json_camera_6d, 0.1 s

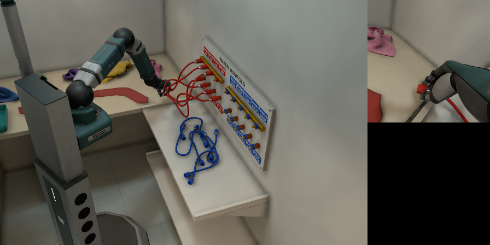R -122 -173 2261, -11 58 81, 76 -47 44, 15, tips 13 29 125, 23 59 127, 3 58 126. Base. Camera 2046, 0 -81 -59
{"arm": {"position": [-0.122, -0.173, 2.261], "rotation": [-0.639, -0.663, 0.390, 0.761, -0.472, 0.444], "gripper": 0.015, "thumb": [0.013, 0.029, 0.125], "index": [0.023, 0.059, 0.127], "middle": [0.003, 0.058, 0.126]}, "base": [0.000, 0.000, 0.000]}

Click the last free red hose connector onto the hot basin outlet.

{"arm": {"position": [-0.152, -0.209, 2.257], "rotation": [-0.618, -0.696, 0.366, 0.769, -0.437, 0.467], "gripper": 0.000, "thumb": [0.025, 0.054, 0.115], "index": [0.021, 0.048, 0.123], "middle": [0.002, 0.052, 0.125]}, "base": [0.000, 0.000, 0.000]}
